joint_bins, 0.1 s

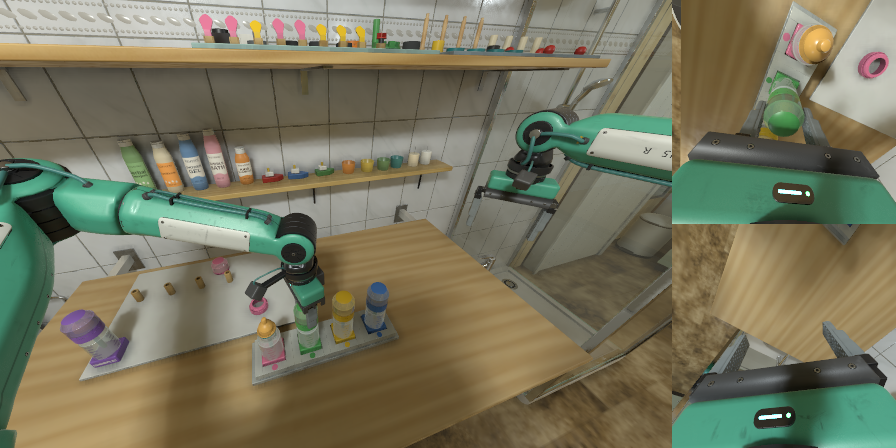R joints 132 54 -122 96 -67 90 -117, 580 -364 1168, 0 0 -100, 47 88 0, 110. L joints 108 30 -107 120 99 -75 30, 457 79 1013, 0 0 -100, 83 55 0, 52. Torso joints 648. Base. Camera 144 1 1459, 83 2 -55, 3 -100 0

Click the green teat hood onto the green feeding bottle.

128 128 128 128 128 128 128 255 127 128 127 128 126 129 129 98 128 128 128 128
